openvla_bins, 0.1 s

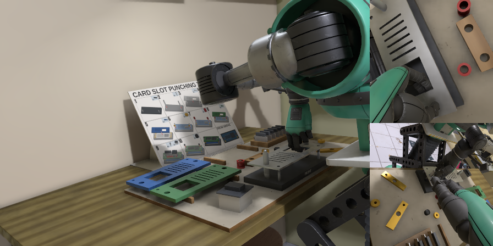R 391 -116 1374, 10 98 18, -10 19 -98, 30, tips 56 104 74, 27 143 97, 5 153 102, -18 142 101, -40 123 85. L 370 63 1130, 43 67 60, 40 -74 54, 10, tips 17 -44 121, 23 -69 125, 6 -67 124, -10 -43 56, -22 -42 51. Base. Camera 1178, -9 -98 -18

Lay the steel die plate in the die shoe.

128 128 128 128 128 128 80 128 128 128 128 128 128 128 128 128 128 128 128 128 128 128 128 132 129 130 128 126 0 128 128 128 128 128 128 128 128 128 128 128 128 128 128 128 128 128 128
